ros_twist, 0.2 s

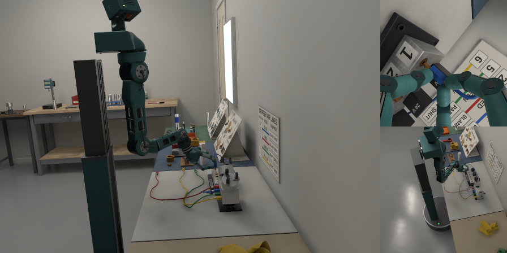R 455 156 91, 89 3 -45, 44 9 89, 14, tips 0 -25 153, 10 6 148, -8 4 149. Base. Camera 158 -1512 646, 10 97 -20, 99 -12 -6

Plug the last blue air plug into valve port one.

twist: {linear: {x: 0.000, y: -0.001, z: -0.024}, angular: {x: 0.00, y: 0.00, z: 0.00}}
gripper: {position: 0.000}
thumb: {thumb_x: 0.000, thumb_y: 0.000, thumb_z: 0.000}
index: {index_x: 0.000, index_y: 0.000, index_z: 0.000}
middle: {middle_x: 0.000, middle_y: 0.000, middle_z: 0.000}
cmd_vel: {linear: {x: 0.000, y: 0.000}, angular: {z: 0.00}}
